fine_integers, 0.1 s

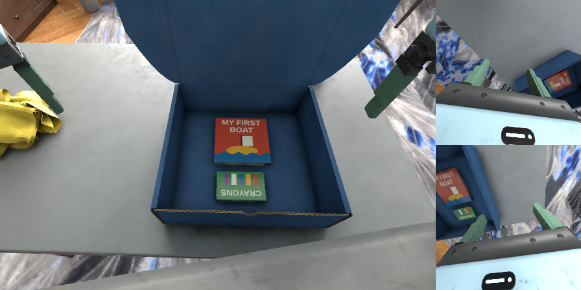R 369 -306 194, 0 0 -100, -18 -98 0, 100. L 425 217 199, 0 1 -100, 49 -87 -1, 79. Base. Head -9 57. Camera 215 -11 409, 53 -8 -84, -15 -99 0
36873,-30618,19423,31283,-2802,60,9988,42536,21673,19947,-30307,-7961,-6,7920,0,0,0,-1516,10012

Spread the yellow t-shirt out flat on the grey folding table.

36894,-30538,19450,31275,-2803,62,9988,42536,21732,19931,-30317,-7965,0,7920,-2,1658,-59,-1529,10001
